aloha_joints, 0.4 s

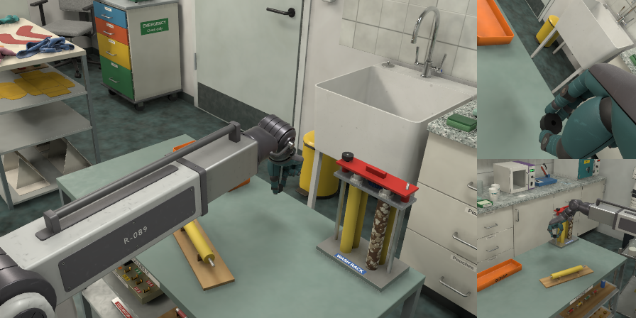R joints -23 92 131 15 -58 -26, 679 332 157, 0 0 -100, 70 71 0, 19, tips 16 29 121, 24 63 123, 6 64 123, -8 29 64, -17 31 57. Torso joints 686. Base. Camera 147 -568 818, 37 79 -49, 91 -41 2
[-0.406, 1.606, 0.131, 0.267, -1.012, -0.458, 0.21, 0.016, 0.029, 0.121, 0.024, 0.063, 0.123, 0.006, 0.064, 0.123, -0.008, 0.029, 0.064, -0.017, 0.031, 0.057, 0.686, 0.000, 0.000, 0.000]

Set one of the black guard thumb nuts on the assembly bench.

[-0.526, 1.496, 0.155, 0.207, -0.874, -0.349, 0.05, 0.017, 0.043, 0.117, 0.023, 0.055, 0.121, 0.006, 0.058, 0.120, -0.009, 0.029, 0.063, -0.016, 0.031, 0.057, 0.687, 0.000, 0.000, 0.000]
